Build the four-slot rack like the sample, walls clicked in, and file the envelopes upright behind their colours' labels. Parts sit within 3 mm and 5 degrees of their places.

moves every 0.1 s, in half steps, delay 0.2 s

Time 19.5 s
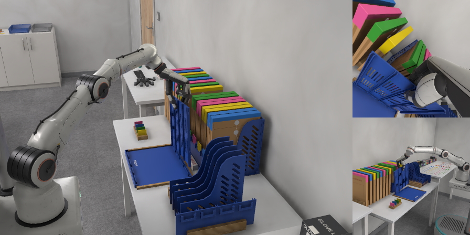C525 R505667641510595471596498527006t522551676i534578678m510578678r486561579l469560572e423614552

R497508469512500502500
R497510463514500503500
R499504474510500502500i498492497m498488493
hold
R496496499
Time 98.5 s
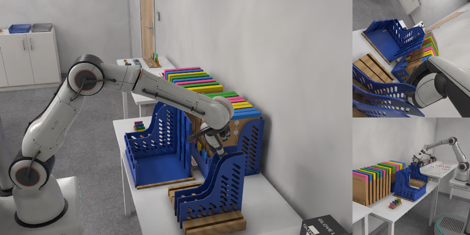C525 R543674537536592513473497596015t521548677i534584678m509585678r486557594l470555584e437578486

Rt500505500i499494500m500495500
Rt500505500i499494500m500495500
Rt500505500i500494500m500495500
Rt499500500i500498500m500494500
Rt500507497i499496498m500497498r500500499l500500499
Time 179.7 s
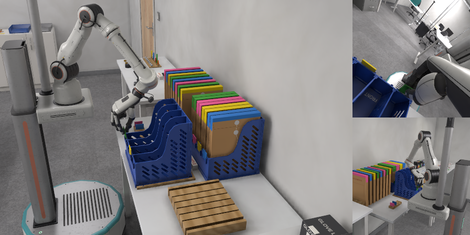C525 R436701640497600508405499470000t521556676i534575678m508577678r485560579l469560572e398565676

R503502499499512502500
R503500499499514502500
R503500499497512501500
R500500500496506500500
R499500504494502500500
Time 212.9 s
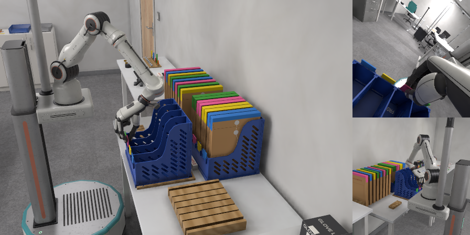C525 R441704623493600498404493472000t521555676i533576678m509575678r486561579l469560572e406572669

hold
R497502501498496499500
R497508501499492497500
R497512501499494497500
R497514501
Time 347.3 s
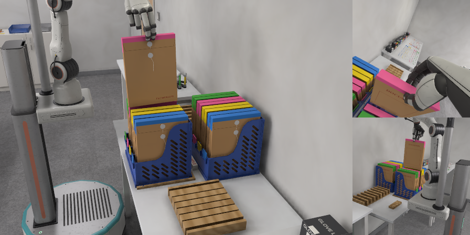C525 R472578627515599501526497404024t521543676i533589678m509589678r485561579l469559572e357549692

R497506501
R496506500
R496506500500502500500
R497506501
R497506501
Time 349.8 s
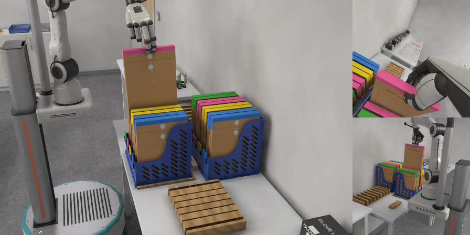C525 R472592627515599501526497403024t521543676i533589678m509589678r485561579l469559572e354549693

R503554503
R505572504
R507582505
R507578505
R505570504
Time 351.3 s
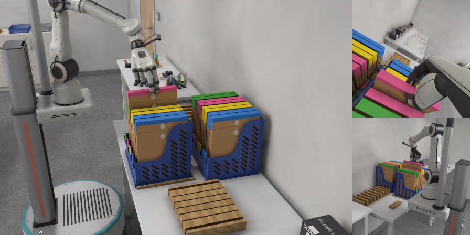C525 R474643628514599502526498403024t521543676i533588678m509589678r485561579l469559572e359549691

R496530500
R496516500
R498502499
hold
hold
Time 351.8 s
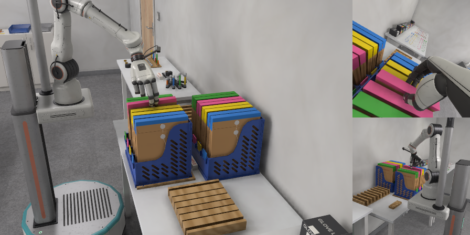C525 R473655627514599502526498403024t521543676i533588678m509589678r485561579l469559572e362550690

hold
hold
hold
hold
R500494500
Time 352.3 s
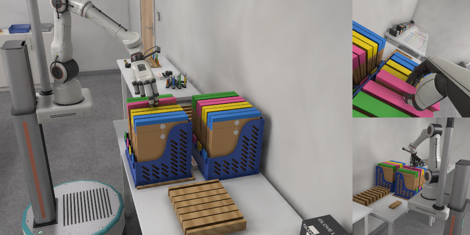C525 R473655627514599502526498403024t521543676i533588678m509589678r485561579l469559572e362550690

hold
hold
R498496499
R498498499t502515496i499491497m500494498
Rt501505499i499497499m500498499
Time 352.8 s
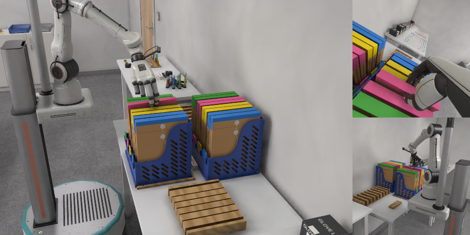C525 R474655627514599502526498403024t521543676i533588678m509589678r485561579l469559572e363550690

Rt500499500i500501500m500501500
Rt500499500i500501500m500501500
Rt500498500i500503500m500502500r500500501l500500501
Rt500495500i500505500m500505500r500499502l500499502
Rt500496500i500505500r500497509l501497507
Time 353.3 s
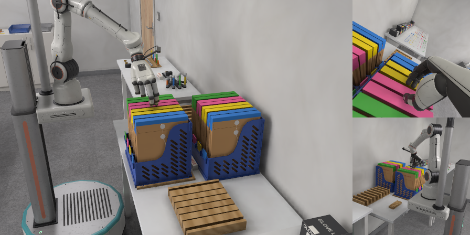C525 R474655627515599501526498403026t521542676i533589678m509590678r485561579l469559572e363550690

Rr500498506l501498505
Rl501498507
Rr500498505l501499506
hold
Rr500499504
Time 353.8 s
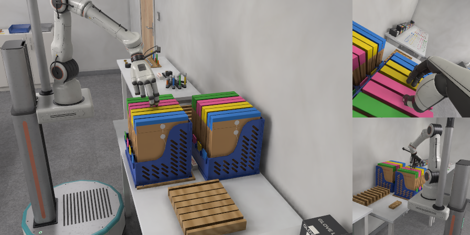C525 R474655627514599501526498403035t521538677i533595678m509595678r486558587l469557579e363550690

Rr500500503l501500501
Rr500501502
Rr500501502l500500501
R501498503
R509496505
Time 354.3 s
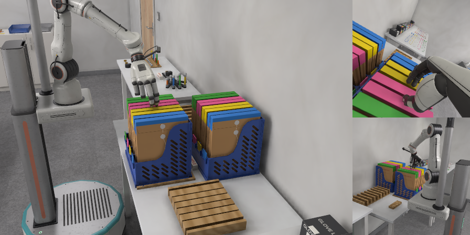C525 R474655627514599502526498403036t521538677i533595678m509595678r486557593l470556584e363550690

R519492512499500502500
R541494522500500504500
R563498532500500506500
R581498539499500508500
R588498544498498510500
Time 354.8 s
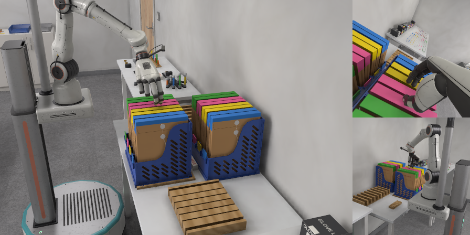C525 R480654631512599502526498403036t521538677i533595678m509595678r486557594l469556585e366550689

R590498545498498510500
R586500543499498508500
R569500537500498506500
R553500529
R530512516500500500500
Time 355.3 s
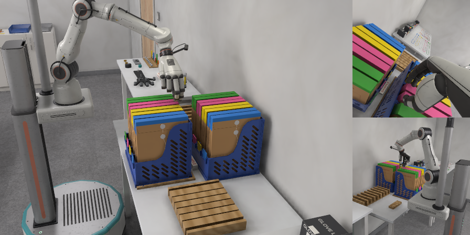C525 R504654642502600500527499404036t521538677i533595678m509595678r486557594l469556585e389557688

R509526505
R496526500
R488516498
R486506497
R487500495
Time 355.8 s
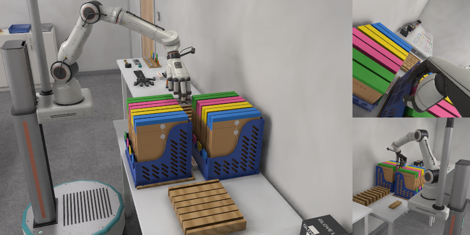C525 R509659645501600500527499404036t521538677i533595678m509595678r486557594l469556585e397562688

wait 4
Rm499501500
R496498500
hold
hold
hold
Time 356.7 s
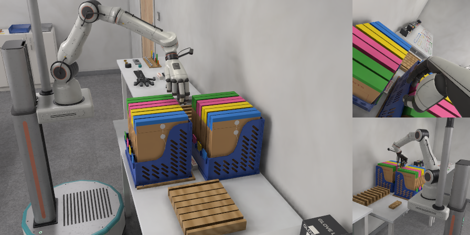C525 R508660644501600500527499404036t521538677i533595678m509595678r486557594l469556585e396561688

R497486501
R497474501499500502500
R494462500m500499501
R488456498
R472452494
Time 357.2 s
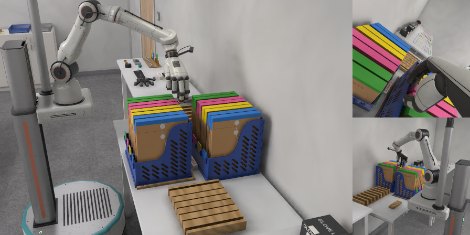C525 R507657644501600499527499404036t521538677i533595678m508596678r486557594l469556585e395561688

R455454489m500500499
R447456486
R450456485
R461466490
R473478492
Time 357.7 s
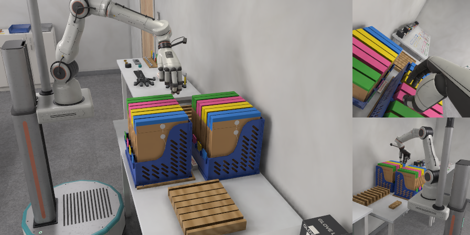C525 R498645642501600499527499404036t521538677i533595678m509595678r486557594l469556585e385556689

R488490498
hold
hold
R498498499
hold
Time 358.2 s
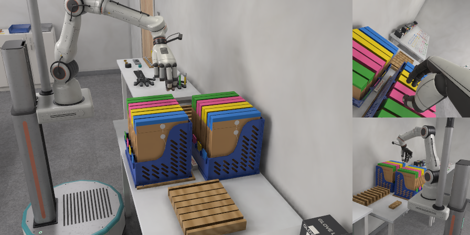C525 R493641641501600499527499404036t521538677i533595678m509595678r486557594l469556585e379554689

hold
hold
hold
hold
hold
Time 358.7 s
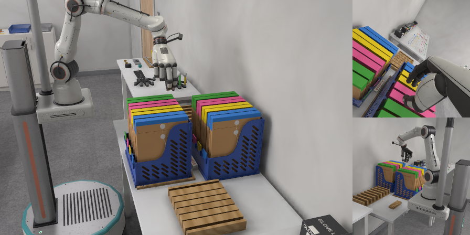C525 R493641641501600499527499404036t521538677i533595678m509595678r486557594l469556585e379554689

hold
hold
hold
hold
hold
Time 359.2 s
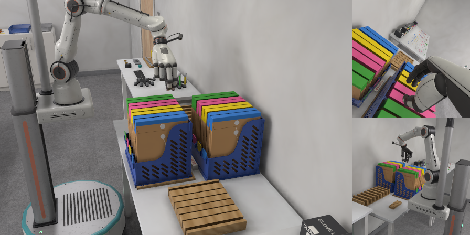C525 R493641641501600499527499404036t521538677i533595678m509595678r486557594l469556585e379554689

done
